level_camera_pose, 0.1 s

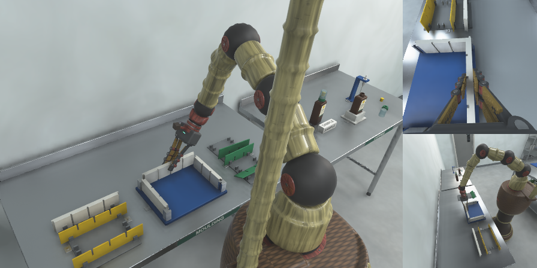R -67 974 1104, -46 82 -35, -61 0 79, 16. Base. Camera 1052, 4 59 81, 100 -6 0
R483744526454582465439500579016 B500500500

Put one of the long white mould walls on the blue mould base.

R483747526454581465439500579008
